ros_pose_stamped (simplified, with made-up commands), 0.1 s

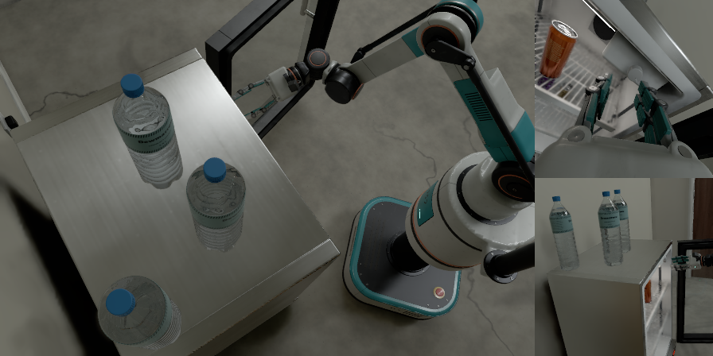R 773 -43 897, 68 71 -19, 70 -55 46, 50. Camera 600 623 1995, 4 -39 -92, -96 -27 8
pose: {position: {x: 0.7728, y: -0.0434, z: 0.8974}, orientation: {x: -0.616, y: -0.462, z: -0.630, w: 0.101}}
gripper: {position: 0.0504}

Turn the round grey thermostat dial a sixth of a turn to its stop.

pose: {position: {x: 0.7829, y: -0.0555, z: 0.9049}, orientation: {x: -0.609, y: -0.461, z: -0.640, w: 0.079}}
